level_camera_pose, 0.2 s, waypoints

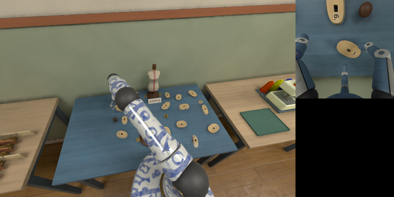R -206 746 581, 0 100 0, -93 0 37, 110, tips 0 -96 137, 41 23 147, -41 23 147. Base. Camera 802, 0 76 66, 100 0 0
R448686395500600500407500537110t500500500i500500500m500500500 B500500500

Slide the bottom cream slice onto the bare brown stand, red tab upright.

R449690395500600500407500537117t500489494
